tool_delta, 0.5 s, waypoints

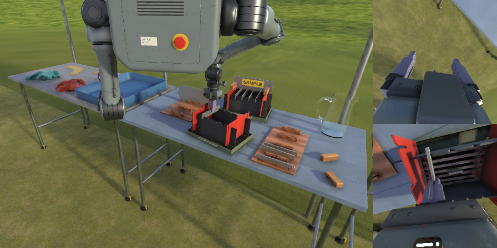R 146 551 1191, 1 100 1, 74 0 -68, 4. L -413 550 1188, 0 100 0, 98 0 -17, 94. Base. Camera 1592, 0 48 88, 100 0 0

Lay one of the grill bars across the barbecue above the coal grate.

R500500506500499501512 L500500500 B500500500
